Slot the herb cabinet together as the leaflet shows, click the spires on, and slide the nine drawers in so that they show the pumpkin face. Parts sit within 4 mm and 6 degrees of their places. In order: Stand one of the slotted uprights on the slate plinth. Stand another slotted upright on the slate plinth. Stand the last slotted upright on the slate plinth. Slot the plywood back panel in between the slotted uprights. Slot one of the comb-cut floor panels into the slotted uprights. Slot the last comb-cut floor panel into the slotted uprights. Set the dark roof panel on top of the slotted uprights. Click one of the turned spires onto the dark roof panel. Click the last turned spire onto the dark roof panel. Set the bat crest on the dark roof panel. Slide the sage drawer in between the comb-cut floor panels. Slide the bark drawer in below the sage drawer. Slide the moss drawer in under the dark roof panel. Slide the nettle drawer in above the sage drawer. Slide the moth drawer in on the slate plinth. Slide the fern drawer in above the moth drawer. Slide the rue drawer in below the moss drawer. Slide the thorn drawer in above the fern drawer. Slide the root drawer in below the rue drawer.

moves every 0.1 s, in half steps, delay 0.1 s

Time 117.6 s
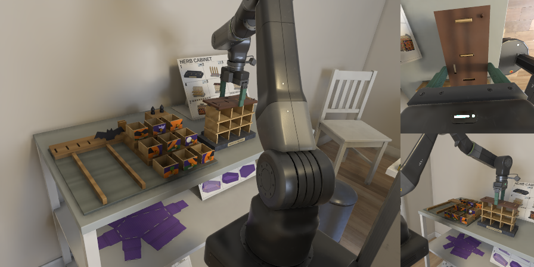C527 R537596512500600500563500422095e538495430

R497494496
R497498496503500499500
R499500497504500497500
R501500498504500496500
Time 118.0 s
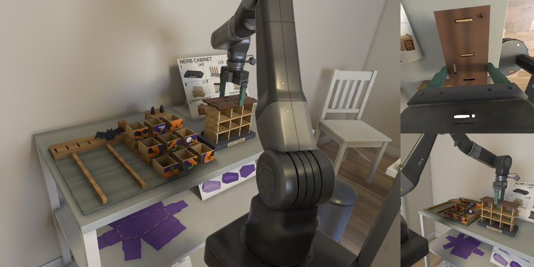C527 R536595512500600501563500422095e538494429

R501502498
R499502497503500495500
R499504497503500495500
R500504496
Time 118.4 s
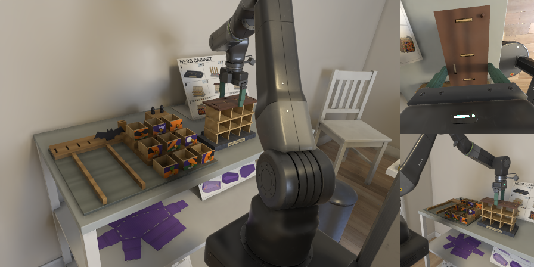C527 R536596513504600503563500422095e537494429

R504506497
hold
hold
hold
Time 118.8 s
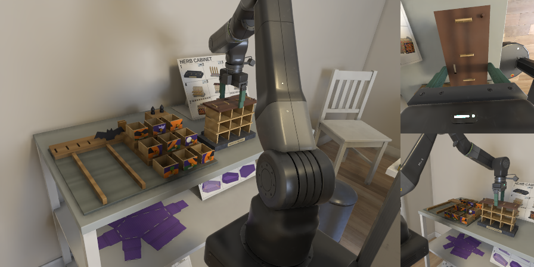C527 R537597513504600504563500422095e537494429

hold
R499498497500500500511
hold
hold
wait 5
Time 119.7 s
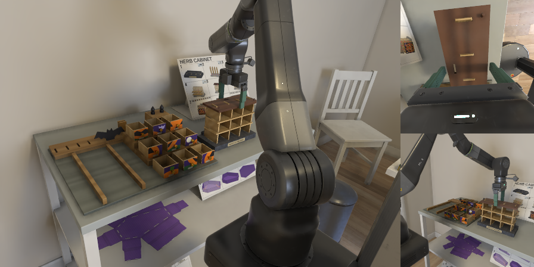C527 R537597513504600504563500422106e537494429

R500474496
R499452497
R492446498
R481460502500500500460
R465476507500500500460
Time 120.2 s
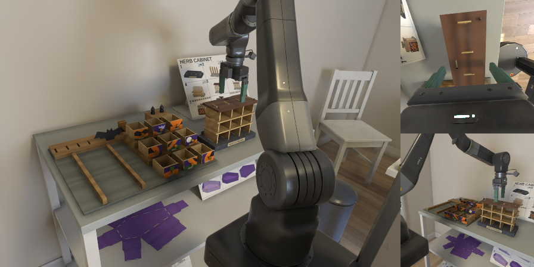C527 R536590513504600504563500422106e537492426

R450490511499500502460
R427502517499500502460
R407506520497500501460
R394506523499500502471
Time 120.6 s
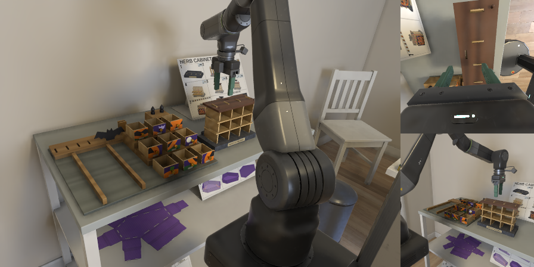C527 R526587516503600503563500422065e533494428

R392506524499502502500
R394508525499502502500
R394508525499500502500
R394508525498500504500
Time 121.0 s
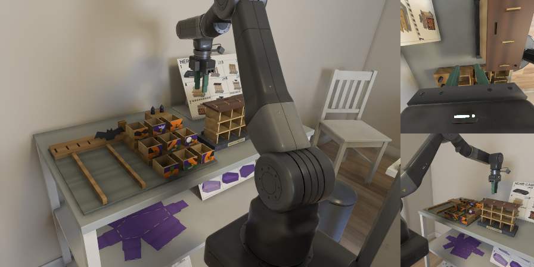C527 R503589521503600502562499421036e521503434

R392508524
R394510525
R396514524499500502500
R414538520
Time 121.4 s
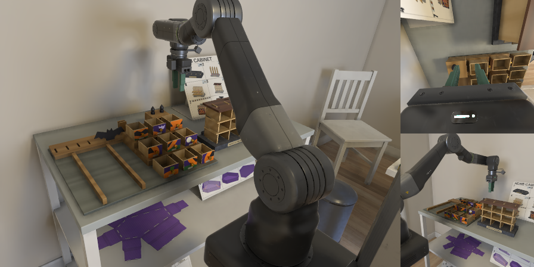C527 R480591527502600500562499421036e509515441

R435564514501500503500
R463570506501500503500
R487556503
R501530498
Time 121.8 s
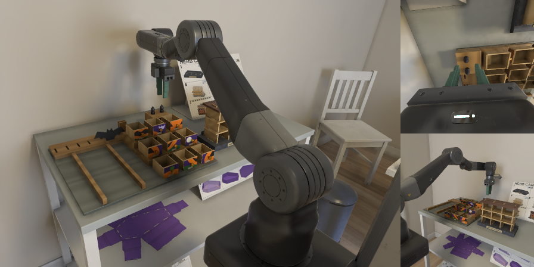C527 R465603531501600500562499421036e500530446

R501510498
hold
hold
hold
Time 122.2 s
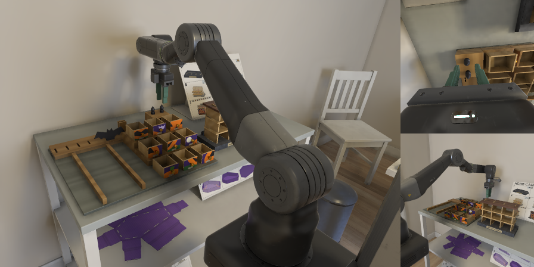C527 R465607531500600500562500421036e500531446

hold
R504498497
hold
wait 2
R501520498
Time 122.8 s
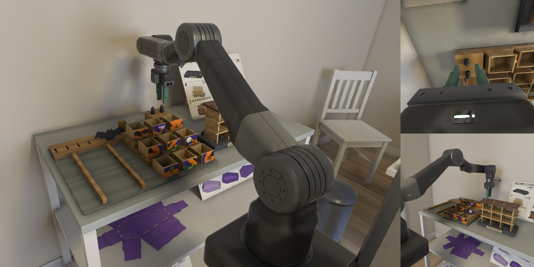C527 R465607531500600500562500421036e500531446

R498542499
R498552499
R498544499
R501528498
